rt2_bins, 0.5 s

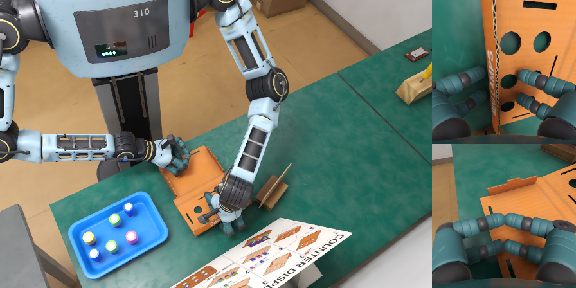R 236 113 15, 13 84 -53, 99 -16 0, 0, tips 19 -6 108, 19 8 108, -19 6 103, -19 -8 103. L 445 140 10, -13 -2 -99, -97 -18 14, 38, tips 18 24 109, 19 -30 114, -19 -32 115, -19 24 109. Base. Camera 748 -89 974, -47 27 -84, 37 92 9

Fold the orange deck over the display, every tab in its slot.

0 128 128 128 128 128 128 255 128 128 128 128 128 128 128 127 128 128 128 128 135 130 128 126 139 128 182 128 128 128 128 133 125 128 132 125 128 128 128 128 128 128
